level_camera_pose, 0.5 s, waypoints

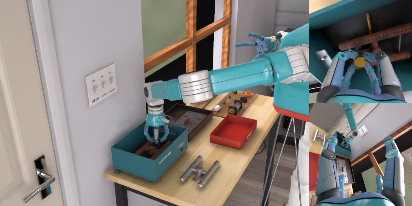R 386 475 1515, -88 7 -46, -47 -9 88, 126, tips 0 -73 123, 72 0 123, 0 72 123, -72 0 123. L -18 751 1258, 0 100 0, -4 0 -100, 20, tips 0 16 122, 17 0 122, 0 -18 122, -17 0 122. Base. Camera 824, -2 42 91, 100 4 0
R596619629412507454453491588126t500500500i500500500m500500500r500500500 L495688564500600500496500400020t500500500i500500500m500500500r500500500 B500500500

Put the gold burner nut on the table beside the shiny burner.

R597619629 L496686565500600500497500400005t500469474i456499455m500543457r543499456
